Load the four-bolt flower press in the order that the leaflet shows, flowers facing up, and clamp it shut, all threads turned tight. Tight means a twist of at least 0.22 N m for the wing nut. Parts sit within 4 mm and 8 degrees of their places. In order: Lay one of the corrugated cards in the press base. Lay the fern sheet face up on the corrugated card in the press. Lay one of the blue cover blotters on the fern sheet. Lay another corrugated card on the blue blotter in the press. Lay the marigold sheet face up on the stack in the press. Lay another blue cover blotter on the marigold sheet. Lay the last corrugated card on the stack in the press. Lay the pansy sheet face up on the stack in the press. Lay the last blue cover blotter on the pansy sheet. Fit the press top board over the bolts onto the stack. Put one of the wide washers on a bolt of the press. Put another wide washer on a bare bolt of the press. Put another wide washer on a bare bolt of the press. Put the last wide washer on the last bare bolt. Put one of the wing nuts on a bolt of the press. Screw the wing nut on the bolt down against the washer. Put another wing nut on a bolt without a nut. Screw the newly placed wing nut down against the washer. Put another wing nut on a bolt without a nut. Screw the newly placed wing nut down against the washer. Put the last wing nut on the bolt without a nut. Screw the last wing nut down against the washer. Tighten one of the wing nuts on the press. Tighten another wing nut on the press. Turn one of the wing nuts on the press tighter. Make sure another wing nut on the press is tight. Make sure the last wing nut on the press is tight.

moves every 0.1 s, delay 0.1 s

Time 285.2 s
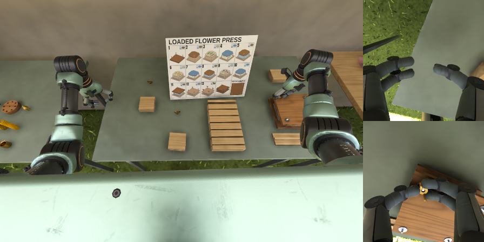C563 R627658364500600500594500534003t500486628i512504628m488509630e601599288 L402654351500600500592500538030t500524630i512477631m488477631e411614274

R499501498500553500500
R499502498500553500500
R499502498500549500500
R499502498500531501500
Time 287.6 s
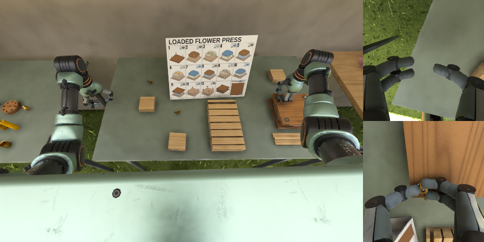C563 R627658364500600500503500400003t500486629i512504629m488509630e602599288 L402654351500600500592500538030t500524630i512477631m488477631e411614274

R499490499500485500500t500499500i500501500m500501500
R499481499500480500500t500498500i500502500m500502500
R499482499501466500500t500497499i500502498m500503499
R499491499500452500500t500495500i500503499m500505500
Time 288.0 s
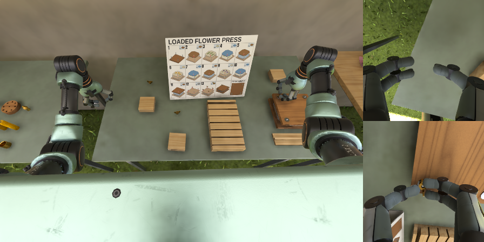C563 R627655363500600500524500403005t500486629i512507630m488509631e602599287 L402654351500600500592500538030t500524630i512477631m488477631e410614273

R499498499500446500500t500495500i500510500m500508500
R499499499500444500500i500510501
R500500499500444500500t500499500i500508501
R500499498500443500500t500500501
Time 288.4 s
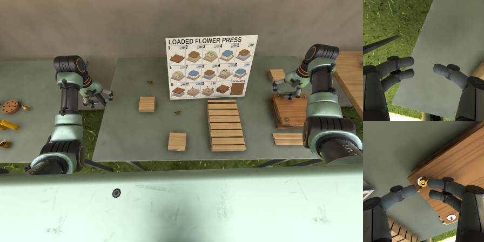C563 R627653364500600500590500456019t500480629i512515630m488517630e602598288 L402654351500600500592500538030t500524630i512477631m488477631e410614273

R500498498501444500500i500502501m500501500
R500499498500444500500
R499499499500443500500
R499499500500444500500
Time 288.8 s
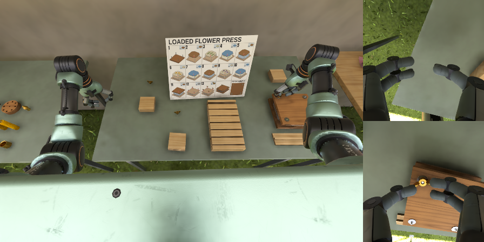C563 R627653363500600500593500538021t500480630i512518631m488518631e603598288 L402654351500600500592500538030t500524630i512477631m488477631e410614274

R500499499500445500500
R500499499500445500500
R500499498500444500500
R499499498500444500500
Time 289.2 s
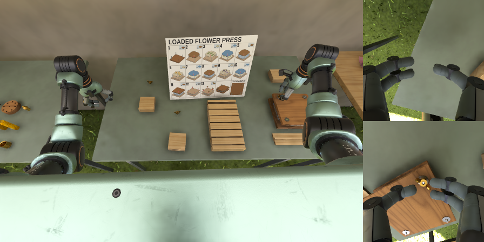C563 R627653364500600500534500594021t500480630i512518631m488518631e602598288 L402654351500600500592500538030t500524630i512477631m488477631e410614274

R499501499500452500500
R499509499500470500500
R500513499500487500500
R500508499500496500500
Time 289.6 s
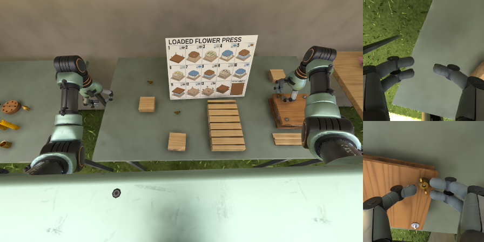C563 R627655364500600500479500598021t500480630i512518631m488518631e602599288 L402654351500600500592500538030t500524630i512477631m488477631e410614274

R500501499
hold
hold
R500499499500501500500t500506500i500495500m500495500
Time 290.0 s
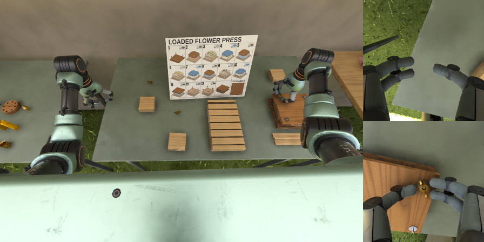C563 R627657364500600500475500597021t500480630i512518631m488518631e601599288 L402654351500600500592500538030t500524630i512477631m488477631e410614274

R500499499
R499498499500501500500i500495500m500495500
R499498499500502500500t500503500i500495500m500495500
Rt500503500i500495500m500499500
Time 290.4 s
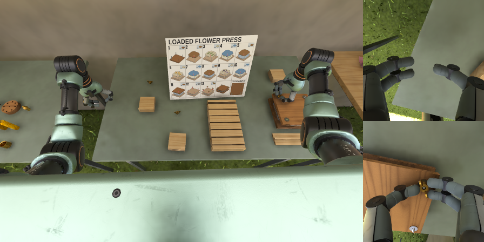C563 R627657364500600500477500597011t500486630i512513631m488514631e601599288 L402654351500600500592500538030t500524630i512477631m488477631e410614273

R500499498501501500500t500498500i500495500
R500499498501502500500i500495500m500501499
R500500498500504500500t500500499i500499500m500499499
R500503498500516500500t500507496i500495497m500494497
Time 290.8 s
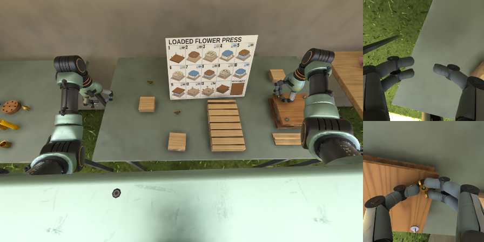C563 R627657364500600500479500598010t500485630i512509631m488514631e602599287 L402654351500600500592500538030t500524630i512477631m488477631e410614274

R500505498500529500500t500513493i500491494m500489495
R500504498500534500500t500516490i500488492m500485492
R500503498500533500500i500489493
R501503499500521500500i500491495
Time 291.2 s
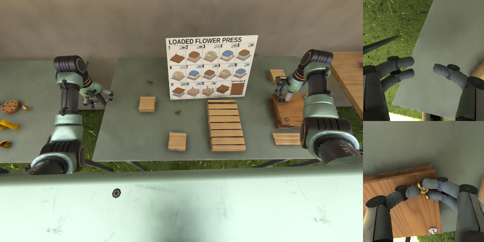C563 R627658364500600500519500598004t500488628i512505628m488514630e602599288 L402654351500600500592500538030t500524630i512477631m488477631e411614274

hold
hold
hold
hold
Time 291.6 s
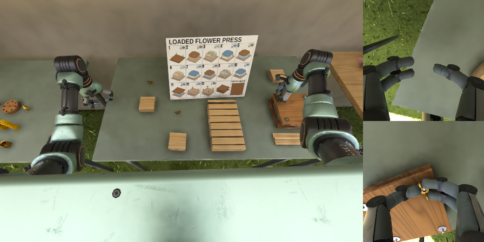C563 R627658364500600500532500595004t500488628i512505628m488513630e602599288 L402654351500600500592500538030t500524630i512477631m488477631e411614274

R501504499500513500500
R501505500500524500500
R501505500500518501500
R501505499500507501500i500493497
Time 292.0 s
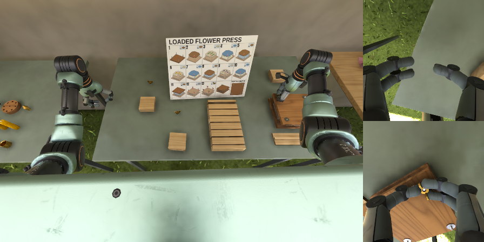C563 R627658364500600500550500586004t500488628i512505628m488513630e602599289 L402654351500600500592500538030t500524630i512477631m488477631e411614274

hold
hold
R501505499
hold
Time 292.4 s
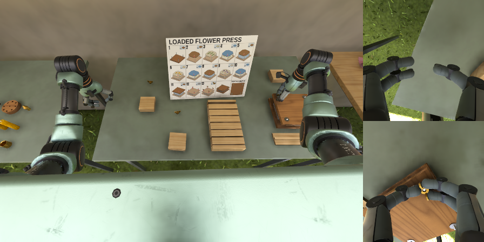C563 R627658364500600500553500585004t500488628i512506629m488513630e602599289 L402654351500600500592500538030t500524630i512477631m488477631e411614274

R501505499500505500500
R501505499500519500500
R501505499500528500500
R501505499500519500500
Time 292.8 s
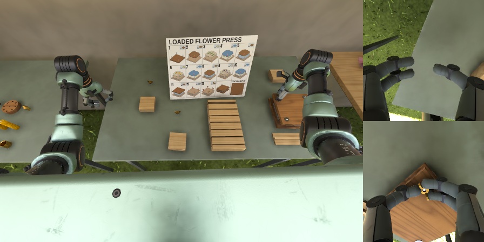C563 R627658364500600500567500574004t500488628i512505629m488513630e602599289 L402654351500600500592500538030t500524630i512477631m488477631e411614274

hold
hold
hold
hold
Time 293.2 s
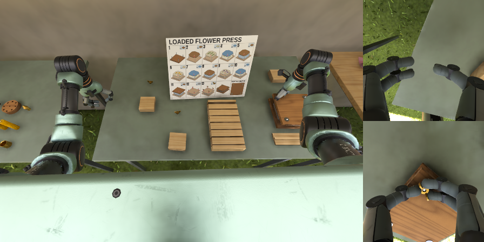C563 R627658364500600501574500567004t500488628i512505629m488513630e602599289 L402654351500600500592500538030t500524630i512477631m488477631e411614274

R501505499499521500500
R501505499499537500500
R501505499500527500500
Ri500494498m500485492
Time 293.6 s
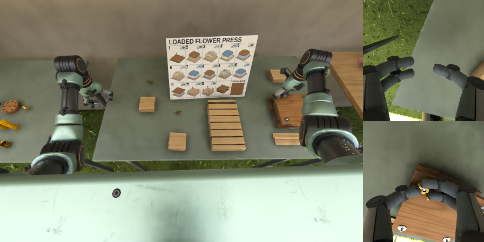C563 R627658365500600500592500540004t500488628i512505629m488513630e601598289 L402654351500600500592500538030t500524630i512477631m488477631e411614274

R501505498500503501500
hold
hold
hold
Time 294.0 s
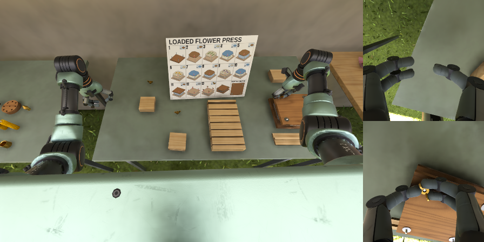C563 R627658364500600500593500536003t500488628i512504629m488513629e601598289 L402654351500600500592500538030t500524630i512477631m488477631e411614274

hold
R501504499500520500500
R501504499500536500500
R501504499500527500500
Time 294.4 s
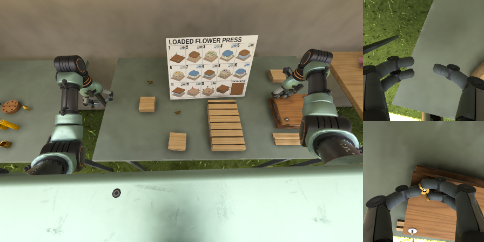C563 R627658365500600500598500518003t500488628i512504629m488513629e601598289 L402654351500600500592500538030t500524630i512477631m488477631e411614274

R501504498500511500500
hold
hold
hold
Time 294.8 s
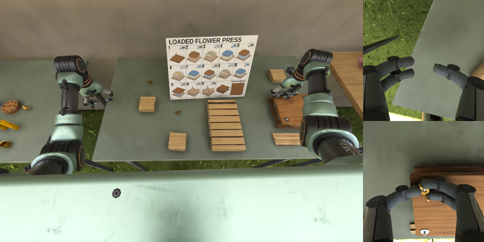C563 R627658365500600500600500502003t500489628i512504629m488513629e601598289 L402654351500600500592500538030t500524630i512477631m488477631e411614274

hold
R501504498500520500500
R501504498500537500500
R501504498500528500500
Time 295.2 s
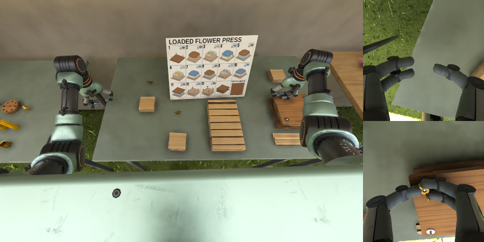C563 R627658365500600500598501482003t500488628i512504629m488513629e601598289 L402654351500600500592500538030t500524630i512477631m488477631e411614274

hold
hold
hold
hold
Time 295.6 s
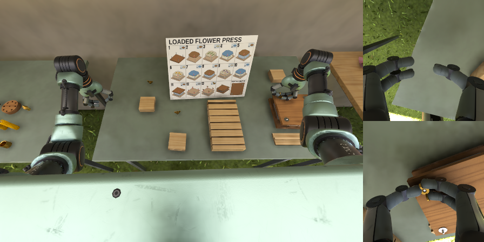C563 R627658365500600501594501467003t500489628i512504629m488513629e601599289 L402654351500600500592500538030t500524630i512477631m488477631e411614274

R500504497499520500500
R501504497499537500500
R500504497499529500500i500497499
R500504497
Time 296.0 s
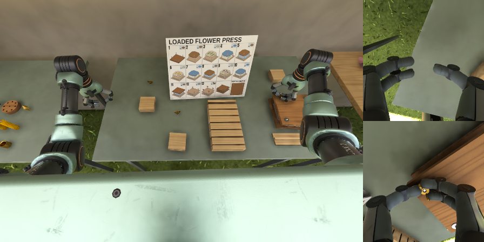C563 R627658364500600500579500439003t500489628i512504629m488513629e601598289 L402654351500600500592500538030t500524630i512477631m488477631e411614274

hold
R500504497500501500500
hold
hold
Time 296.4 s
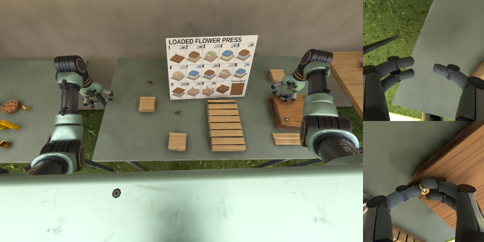C563 R627658364500600500577500436003t500489628i512504629m488513629e601598289 L402654351500600500592500538030t500524630i512477631m488477631e411614274

hold
hold
R500504497500520500500
R500504496500537500500
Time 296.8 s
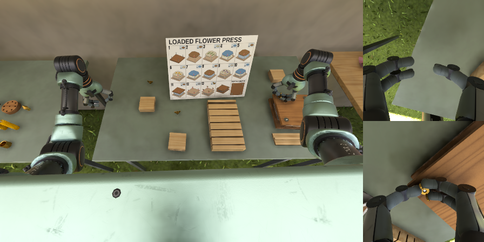C563 R627658364500600500574501433003t500489628i512504629m488513629e601599289 L402654351500600500592500538030t500524630i512477631m488477631e411614274

R500504496499528500500
R499504497499511500500
R499504497
hold
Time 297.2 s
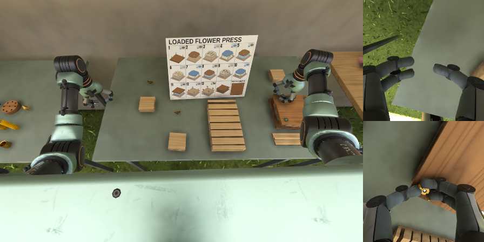C563 R627658364500600500550500413003t500489628i512504629m488514629e601599288 L402654351500600500592500538030t500524630i512477631m488477631e411614274

hold
hold
R499504497499520500500
R499504497499536500500
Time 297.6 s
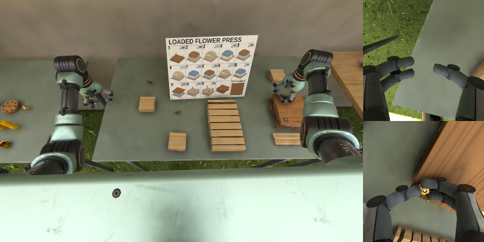C563 R627658364500600500546500411003t500489628i512504629m488513629e601599288 L402654351500600500592500538030t500524630i512477631m488477631e411614274

R499504497500527500500m500484491
R499504497500511500500
hold
hold
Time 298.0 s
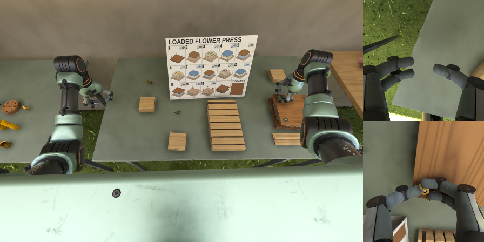C563 R627658364500600501516501401003t500489627i512504629m488513629e601599288 L402654351500600500592500538030t500524630i512477631m488477631e411614274

hold
hold
R499504497499516501500
R499504497499529501500
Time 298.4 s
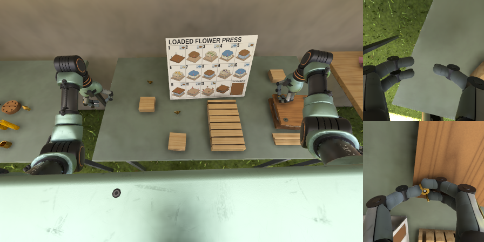C563 R628658364500600501512501401003t500489627i512504629m488513629e601599288 L402654351500600500592500538030t500524630i512477631m488477631e411614274

R499504497500521500500
R498504497500508500500
hold
hold
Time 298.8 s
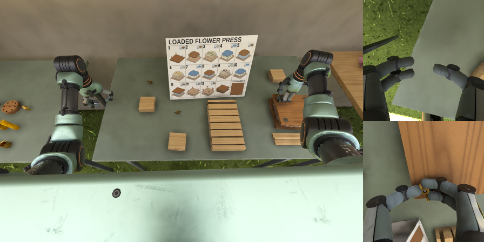C563 R628658364500600501488501401003t500489627i512504629m488513629e602599288 L402654351500600500592500538030t500524630i512477631m488477631e411614274

hold
R498503497499492500500t500507496i500498499m500492496
R498500497499483500500t500499500i500499500m500499500
R498490497499480501500t500499500i500501500m500501500
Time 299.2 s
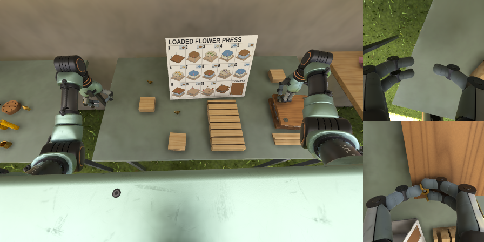C563 R627658364501600500495500400003t500488628i512505629m488512629e601599288 L402654351500600500592500538030t500524630i512477631m488477631e411614274

R499481497500477501500t500497500i500502500m500503500
R499483499501466500500t500497500i500503499m500505500
R499492499500455500500t500495501i500510500m500507501
R499497499500449500500t500495501i500511501m500504501
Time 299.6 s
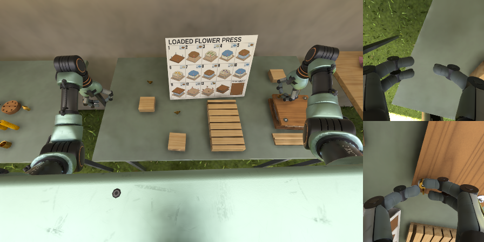C563 R627653363500600500539500408009t500485628i512508629m488516629e603599287 L402654351500600500592500538030t500524630i512477631m488477631e410614274

R499499499500447500500m500501501
R500499499500447500500t500498501m500500501
R499499499500446500500
R499499499500447500500i500501500
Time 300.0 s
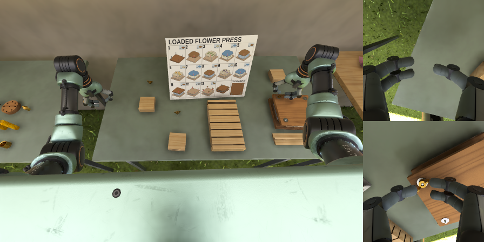C563 R627653363500600500593500463020t500481629i512518630m488518630e603598287 L402654351500600500592500538030t500524630i512477631m488477631e410614273

R499499498500447500500
R500499499500446500500
R500499499500446500500
R499499499500447501500
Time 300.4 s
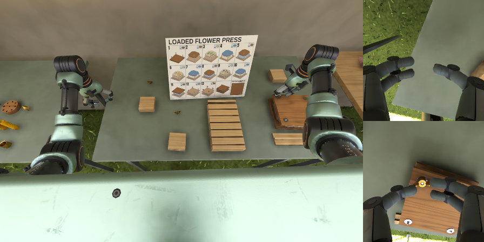C563 R627653363500600500595500531021t500481629i512518631m488519630e603598287 L402654351500600500592500538030t500524630i512477631m488477631e410614274

R499499498500447501500
R500498499500447500500
R500499499501448500500
R500499499501448500500
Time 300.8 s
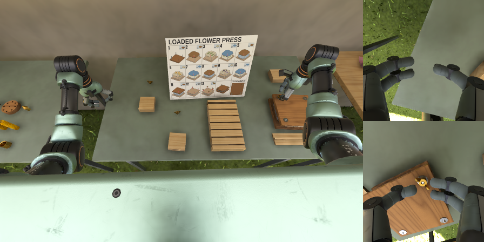C563 R627653363500600500535500594021t500481629i512518631m488519630e603598287 L402654351500600500592500538030t500524630i512477631m488477631e410614274

R500500498500450500500
R500507499500465500500
R499513499500483500500
R499510499
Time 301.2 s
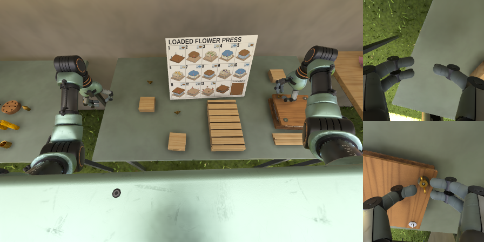C563 R627655363500600500476500597021t500481629i512518631m488519630e602599287 L402654351500600500592500538030t500524630i512477631m488477631e410614274

R499503499500499500500
hold
hold
Rt500505500i500495500m500496500
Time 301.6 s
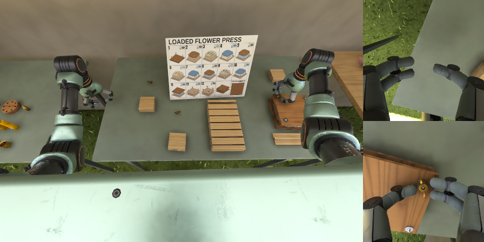C563 R627657363499600500473500596021t500481629i512518631m488519630e602599288 L402654351500600500592500538030t500524630i512477631m488477631e410614274

R500499498500501500500
R500499498500502500500i500495500m500495500
Rt500503500i500495500m500495500
R500498499500501500500t500503500i500495500m500495500
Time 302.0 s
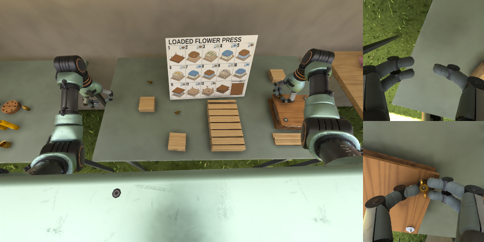C563 R627657363499600500475500597011t500485629i512514631m488514630e602599287 L402654351500600500592500538030t500524630i512477631m488477631e410614274

R500499499500502500500t500498500i500495500m500495500
Ri500495500m500501500
R500500499500504500500t500505497i500496498m500496498
R500503498500516500500t500513493i500493495m500492495
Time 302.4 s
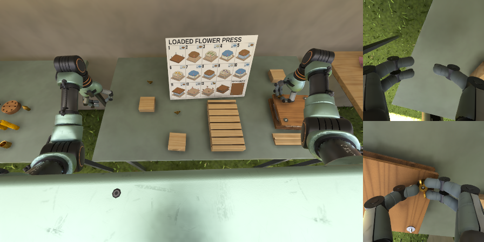C563 R627657363499600500477500597009t500484630i512509631m488511631e602599288 L402654351500600500592500538030t500524630i512477631m488477631e411614274

R500507498500528499500t500516491i500491493m500489494
R500507499500534499500t500515490i500489493m500488493
R500506499500533500500t500515491i500490494
R500506499500522501500i500491495
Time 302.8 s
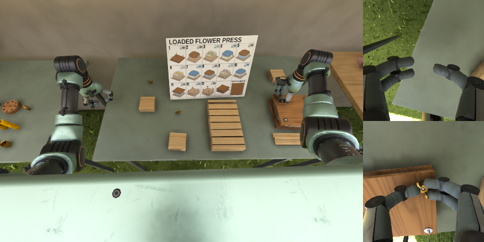C563 R627658364500600500517500599007t500486628i512508629m488513630e602599289 L402654351500600500592500538030t500524630i512477631m488477631e411614274

Rm500484492
hold
hold
hold
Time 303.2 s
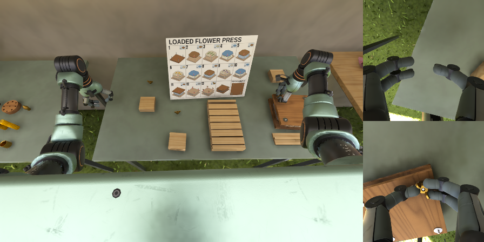C563 R627658364500600500529500596007t500486628i512508629m488514631e602599289 L402654351500600500592500538030t500524630i512477631m488477631e411614274

hold
R500505499500523500500
R499505498500540500500
R499505498500530500500i500493497m500482490
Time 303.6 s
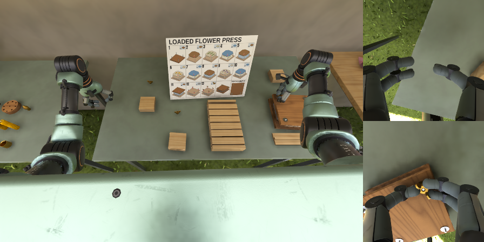C563 R627658364500600500549500587007t500486628i512507628m488515631e602599288 L402654351500600500592500538030t500524630i512477631m488477631e411614274

hold
Ri500496499m500483490
hold
R500504499499504500500
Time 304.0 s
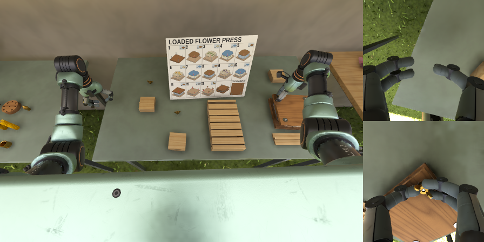C563 R627658364500600501563500578007t500487628i512506628m488515631e602599288 L402654351500600500592500538030t500524630i512477631m488477631e411614274

R500504499499518500500
R499504499500530500500t500514492m500482489
R499504499500524500500
Ri500497500
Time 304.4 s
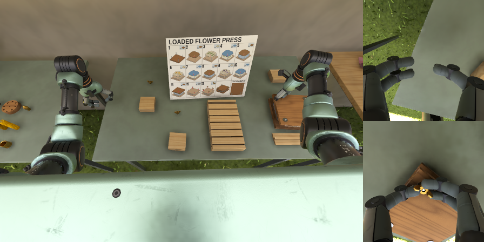C563 R627658364500600500579500562006t500487628i512505628m488515631e602599288 L402654351500600500592500538030t500524630i512477631m488477631e411614274

hold
hold
R500503499t500507496i500499500m500490495
R500502499t500500499i500499500m500499500
Rt500498500i500501500m500501500
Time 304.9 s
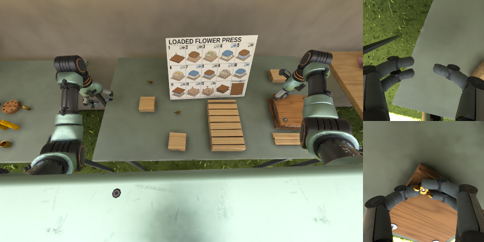C563 R627658364500600500584500555006t500487628i512505628m488515631e601599288 L402654351500600500592500538030t500524630i512477631m488477631e411614274

R499499499t500497500i500503500m500503500
R499491498500498500500t500497500i500505500m500504500
R499481499500494500500t500493501i500513501m500506500
R500474499500492500500t500493502i500514502m500504499
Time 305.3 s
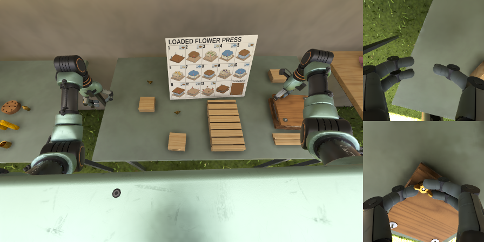C563 R626657363500600500583500556013t500483628i512507627m488519632e601599287 L402654351500600500592500538030t500524630i512477631m488477631e410614274

R499474498500492500500t500495501
R499485498500495500500t500500501i500505502m500499500
R500495499500498500500t500502500m500498500
hold
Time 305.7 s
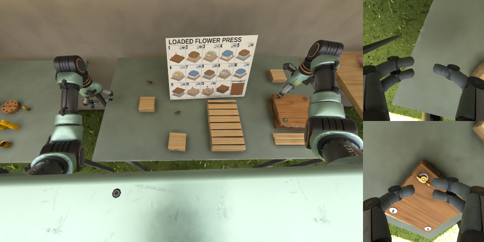C563 R627648363500600500577500564027t500477630i512521630m488522631e604598287 L402654351500600500592500538030t500524630i512477631m488477631e411614274

hold
Rm500499500
hold
hold
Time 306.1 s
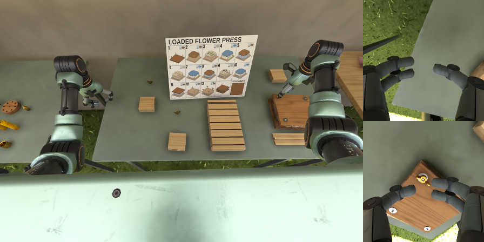C563 R627649363500600500577500564024t500479630i512521630m488520631e603598287 L402654351500600500592500538030t500524630i512477631m488477631e410614274

hold
hold
hold
hold
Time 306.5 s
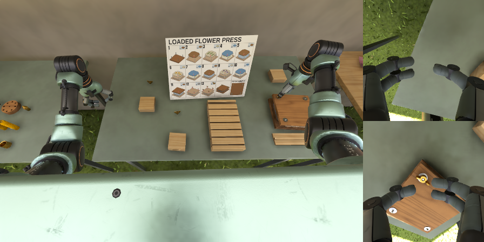C563 R627649363500600500577500564024t500479630i512521630m488520631e603598287 L402654351500600500592500538030t500524630i512477631m488477631e410614274

hold
hold
hold
hold
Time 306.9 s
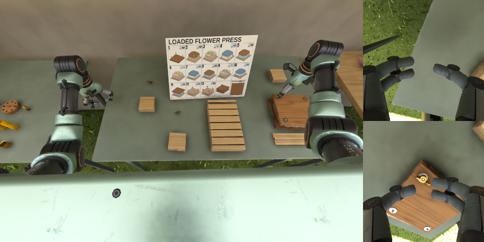C563 R627649363500600500577500564024t500479630i512521630m488520631e603598287 L402654351500600500592500538030t500524630i512477631m488477631e410614274

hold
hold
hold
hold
